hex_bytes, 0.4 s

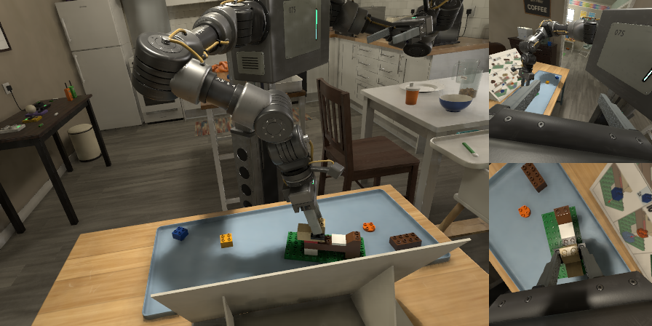R 123 467 574, 29 95 -7, -23 0 -97, 40. L 401 130 974, -94 22 -26, -25 6 97, 110. Camera 568, -5 46 89, 99 10 0

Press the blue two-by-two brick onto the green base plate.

8087F975A7F07FF8379F5800800800800800800000
